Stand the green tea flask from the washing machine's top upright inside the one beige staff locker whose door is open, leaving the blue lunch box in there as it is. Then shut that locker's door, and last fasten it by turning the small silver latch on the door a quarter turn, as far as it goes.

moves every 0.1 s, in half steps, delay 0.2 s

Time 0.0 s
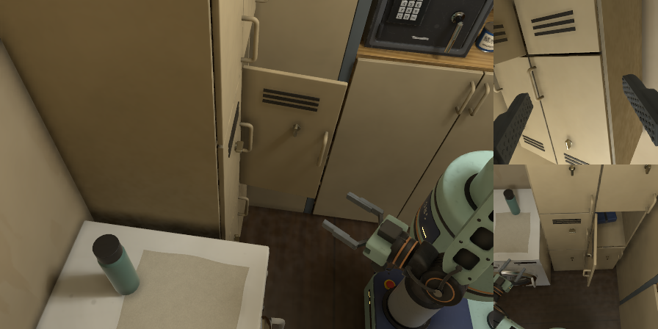C552 R551685367425507566434504425080e621594354

hold
R500504500
R500516500e500516500
R500534500e500534500
R500552500e500552498
R502566500e495564495
R502566500e495564495
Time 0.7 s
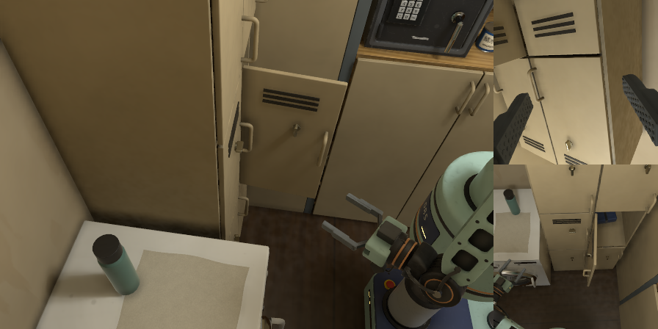C552 R551687367425507566434503425080e621596354

R502566500e495564495
R500558500e498558500
R500556500e500558500
R500554500e500556502
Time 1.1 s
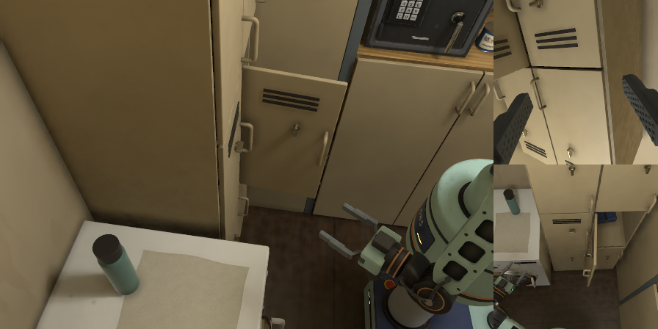C552 R551697367425507566434503425080e620605353

R500554500e502556502
R500548500e507552505
R500534502e507540507
hold
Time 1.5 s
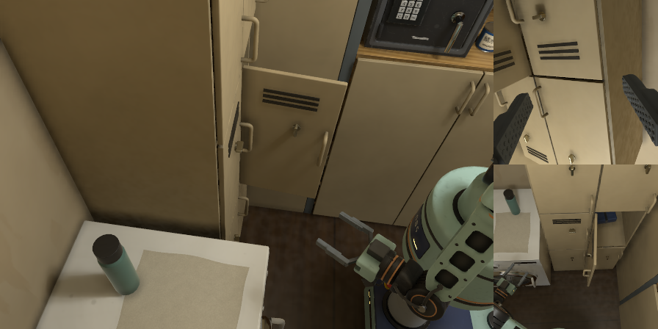C552 R551706367425507566434503425080e620614353

hold
hold
hold
R492500501491502497500
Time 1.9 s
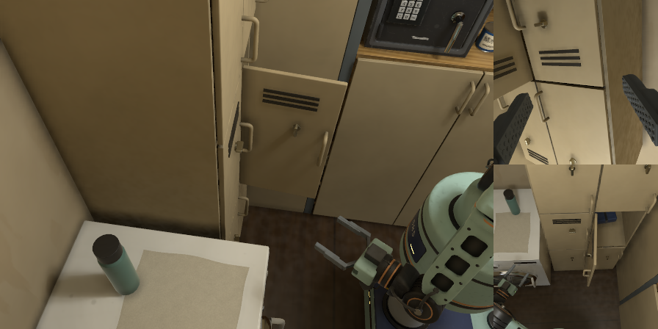C552 R551710367425507566434504425080e621619354

R480500502483504497500
R464498504471506495500
R454498506460508493500
R446498507454510494500
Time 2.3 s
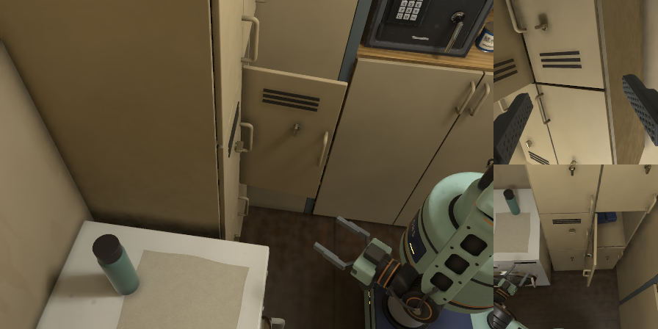C552 R550710367426509566433502425080e621618355

R445496508450510493500
R442496506448508495500
R442496506446508495500
R444496504447508497500
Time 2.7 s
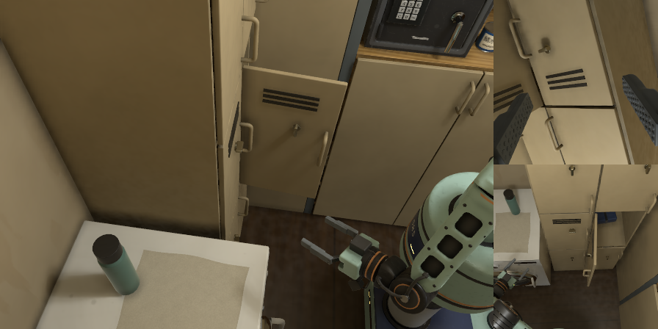C552 R543710368430526566430488430080e622614362

R444496504447508497500
R443496502449508497500
R444494504449508497500
R443494502447508499500
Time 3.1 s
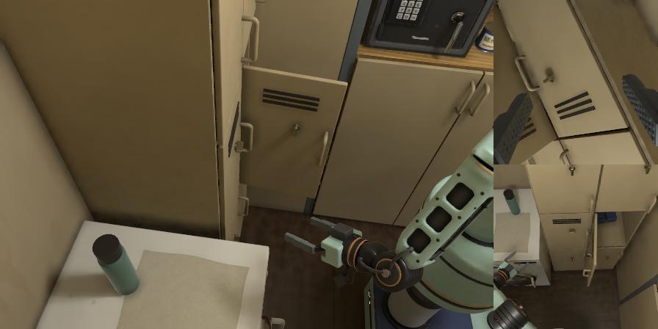C552 R534709369433545559426471439080e624611370

R441494502447510499500
R443494502447510499500
R441496502447510499500
R441496500447508499500
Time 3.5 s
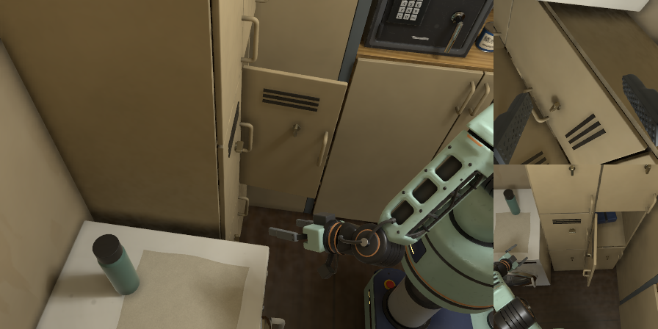C552 R525709369437561548423457452080e624609376

R441496500447510499500
R439496501449510499500
R437498501449510499500
R435500501449512499500
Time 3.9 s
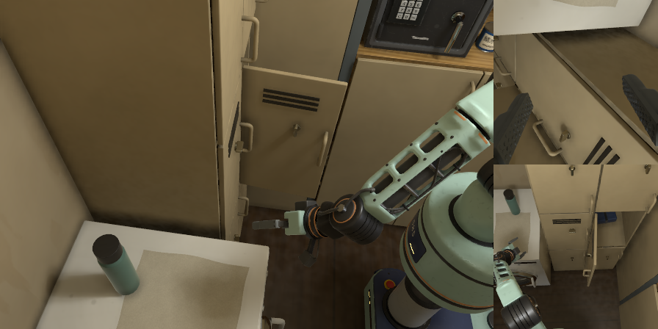C552 R516708370439573532421447470080e622609382

R433502500447512501500
R433504498448514503500
R431506498450516503500
R432506496450518505500
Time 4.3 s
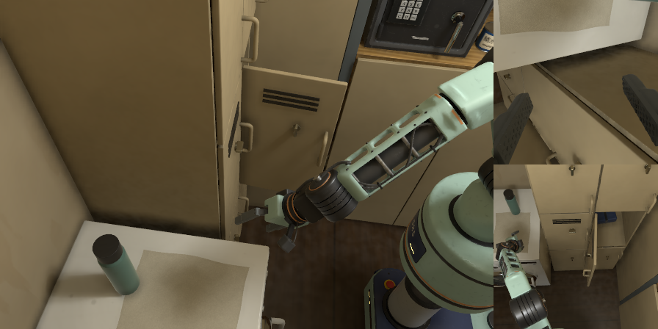C552 R507708370441580516419442490080e617610388

R432508496450518505500
R432512494450520507500
R432512494453522508500
R432516492453522508500
